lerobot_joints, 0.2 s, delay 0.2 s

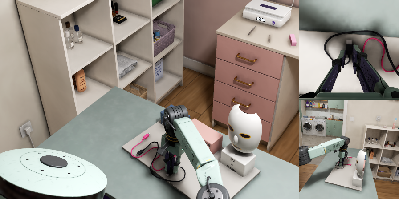R joints 49 104 -82 101 -71 97 -117, 699 31 856, -8 2 -100, 16 99 0, 16. Torso joints 555. Base. Camera -252 -547 2091, 64 45 -63, 54 -84 -4
{"j1.pos": 49.2, "j2.pos": 103.5, "j3.pos": -82.3, "j4.pos": 101.4, "j5.pos": -70.7, "j6.pos": 96.8, "j7.pos": -116.8, "grip.pos": 13, "t1.pos": 554.8, "forward.pos": 0.0, "left.pos": 0.0, "turn_left.pos": 0.0}

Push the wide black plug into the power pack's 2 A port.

{"j1.pos": 48.0, "j2.pos": 105.6, "j3.pos": -82.1, "j4.pos": 98.6, "j5.pos": -68.6, "j6.pos": 96.4, "j7.pos": -105.8, "grip.pos": 0, "t1.pos": 554.8, "forward.pos": -0.2, "left.pos": 0.1, "turn_left.pos": 0.0}
